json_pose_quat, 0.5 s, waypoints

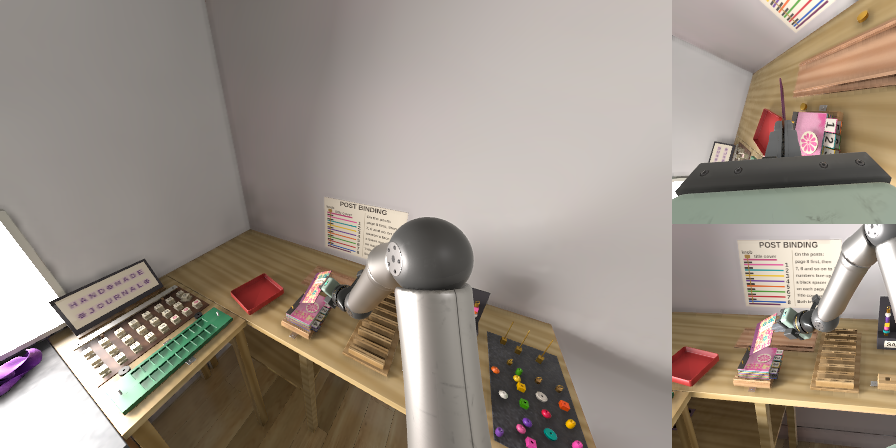R 630 102 173, 82 35 -45, -12 -66 -74, 1. Base. Camera 23 138 735, 88 -11 -46, -12 -99 0
{"arm": {"position": [0.630, 0.102, 0.173], "rotation": [0.334, -0.816, 0.238, -0.407], "gripper": 0.001}, "base": [0.000, 0.000, 0.000]}

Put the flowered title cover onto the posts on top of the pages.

{"arm": {"position": [0.624, 0.112, 0.138], "rotation": [0.479, -0.750, 0.296, -0.347]}}
